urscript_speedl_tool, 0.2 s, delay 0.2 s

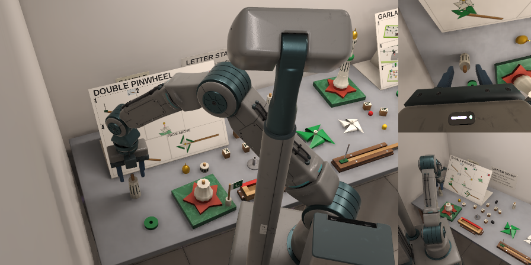R -212 1018 870, 0 100 0, 95 0 31, 53. Camera 1116, -1 70 72, 100 1 0

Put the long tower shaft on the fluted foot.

speedl(in_tool([-0.003, 0.001, 0.096, 0.00, 0.00, 0.00]), a=5)
rq_move(133)
